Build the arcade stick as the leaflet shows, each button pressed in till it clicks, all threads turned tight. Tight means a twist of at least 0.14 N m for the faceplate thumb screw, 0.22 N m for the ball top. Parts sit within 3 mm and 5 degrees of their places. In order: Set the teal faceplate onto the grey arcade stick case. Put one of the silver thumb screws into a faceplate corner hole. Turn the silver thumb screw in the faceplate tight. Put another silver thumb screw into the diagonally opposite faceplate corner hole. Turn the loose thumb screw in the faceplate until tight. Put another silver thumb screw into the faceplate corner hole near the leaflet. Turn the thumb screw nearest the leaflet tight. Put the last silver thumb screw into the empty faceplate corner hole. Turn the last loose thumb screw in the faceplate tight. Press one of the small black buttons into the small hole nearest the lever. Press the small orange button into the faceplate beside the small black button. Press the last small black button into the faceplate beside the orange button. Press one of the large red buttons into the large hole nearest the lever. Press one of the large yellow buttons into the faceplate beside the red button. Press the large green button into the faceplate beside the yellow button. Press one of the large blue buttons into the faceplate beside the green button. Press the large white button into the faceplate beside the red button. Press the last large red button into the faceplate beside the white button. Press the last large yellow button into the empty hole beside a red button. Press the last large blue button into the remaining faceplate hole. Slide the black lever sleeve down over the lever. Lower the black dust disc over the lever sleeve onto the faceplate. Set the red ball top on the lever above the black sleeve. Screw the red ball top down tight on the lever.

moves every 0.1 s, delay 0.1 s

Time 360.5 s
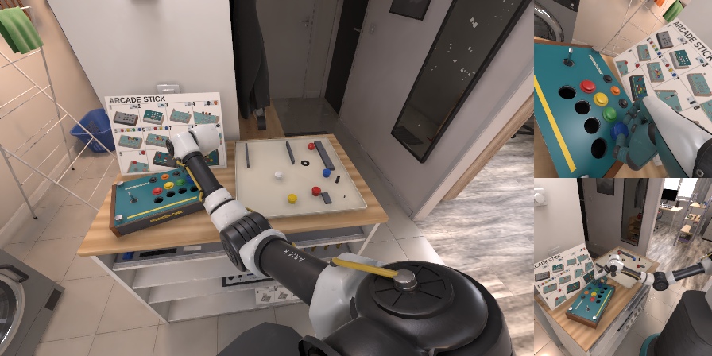C543 R434634393500600500420500560009t518529606i518564607m506544568r490542560l479541554e491603312 E462542

hold
hold
hold
hold
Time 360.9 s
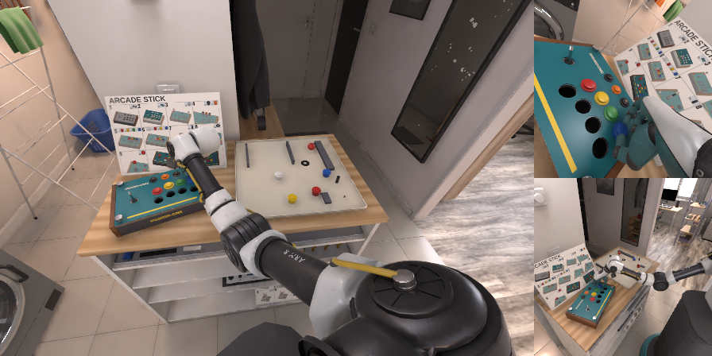C543 R434635393500600500420500560009t517530606i518564608m506544568r490542560l479541554e492603311 E462542

R500501499t500503499
R500505499m500500499
R500507499t500504499i501497499r500500499
R500507498l500500499
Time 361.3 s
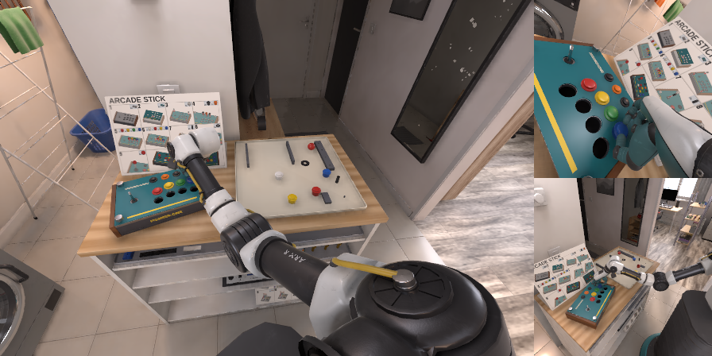C543 R434636393500600500420500560009t517530607i518564608m506544568r490542560l479541554e492604311 E462542

R500506499
R500509498t500505498i500497499m500500499r500500499
R500512498i500496499m500501498r500500498l500501499
R499513499t500506498m500501497r500501498l500501498
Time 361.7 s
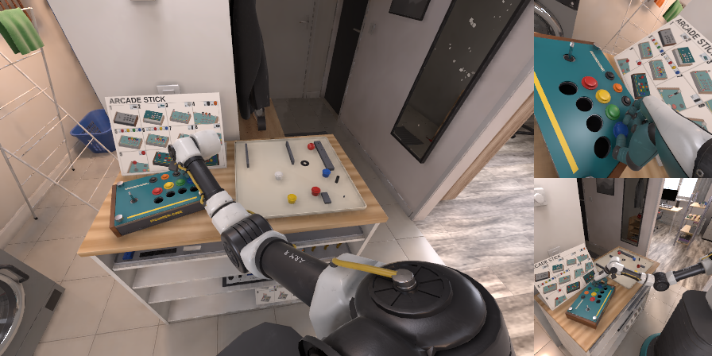C543 R434637393499600500420499560009t517529606i518564607m506544567r490542559l478541554e491604312 E462542

R499513499t501507498i501495499
R499513499t501508498i501494499m500500498r499501498
hold
Ri501493499
Rl500500499
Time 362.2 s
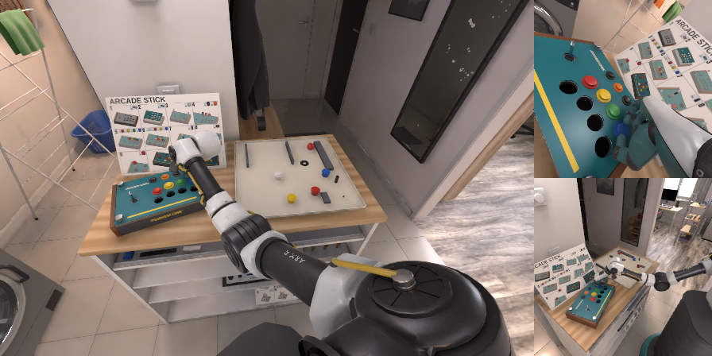C543 R434638394499600501420498560010t517529606i518564606m506545563r489543556l478542551e491604313 E462542

Rt500504499i500497499
Rt499500500i500499500l500500501
Rt500498500i500502500l500500501
hold
R499502499499501499500t500497501i500503501
R500486499499502499500
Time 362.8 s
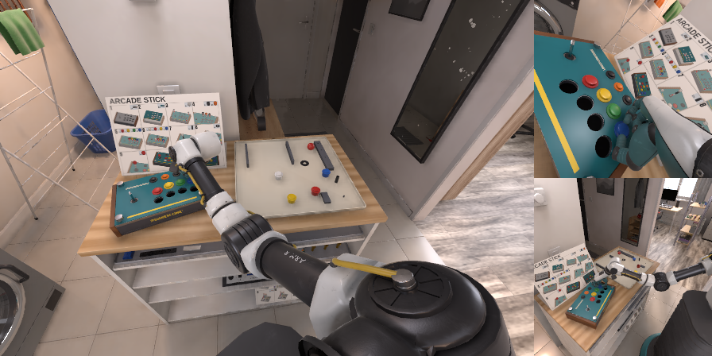C543 R434638394499600501420499560011t517528604i518564605m506545563r489543556l477542552e491604312 E462542

R511476501499505499500i499503502
R531472506500509500500m500500502r500499502l501500501
R549481508500512500500m500499506r500498504l501498503
R556488510500511500500t500499501i500501501m500498507r501497505l502497504
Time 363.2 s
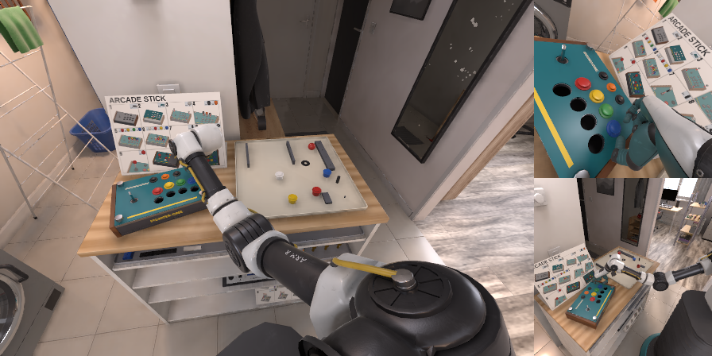C544 R440632394500600500424500565015t517526605i518567607m506545563r489543556l477542552e494605312 E462542

R557493512500510500500m500499507r501499506l501498505
R556496513500509500500i500501501m500500505l500500503
R556498512500509500500m500501504r500500504l500500503
R555499512500508500500
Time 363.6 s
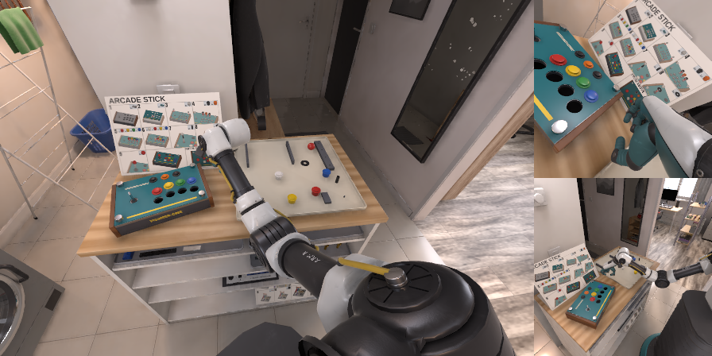C543 R461629399500600500434500575015t517525606i518568608m506543572r490541563l479539557e508611315 E462542

R556500512500508499500
R556501512500508499500r500500501l500500501
R556502511500508500500
R556503512500509500500
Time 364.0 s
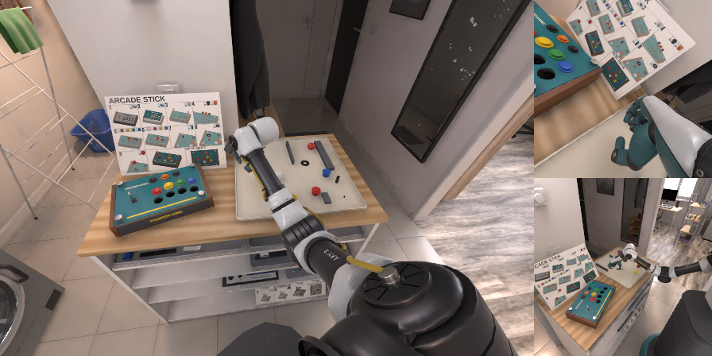C543 R483630404500600500443500582016t517525606i518569608m506544574r490540565l478539559e526613317 E462542

R555506511500509500500
R553509511500509500500
R545512509500509500500
R532515506500508500500
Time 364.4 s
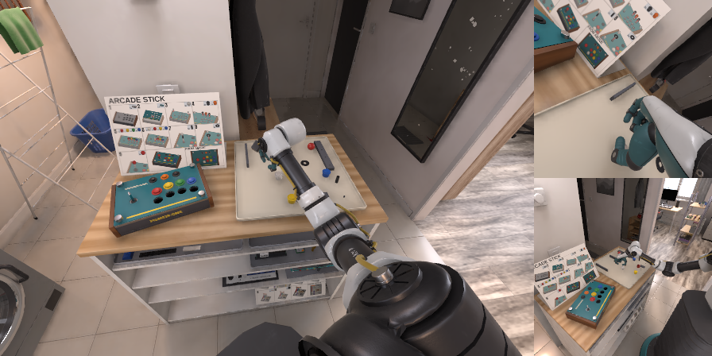C543 R505633409500600500453500588016t517525606i518569608m506544574r490540566l478539559e545611318 E462542

R518513503500506500500
R508507500
hold
hold
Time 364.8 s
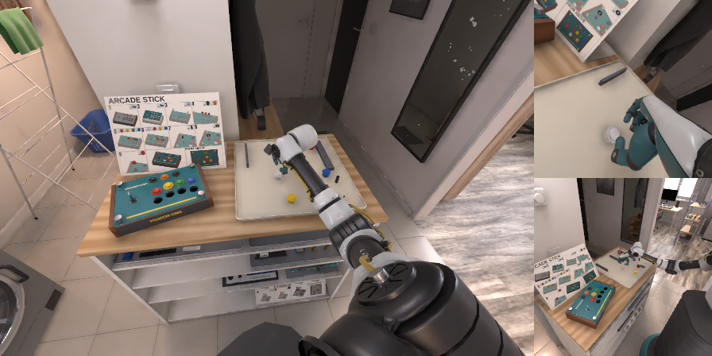C543 R514638411500600499461500592016t517525606i518569608m506544574r490540566l478539559e552610317 E462542

hold
R500510500501500499500
R500520500
R499522499
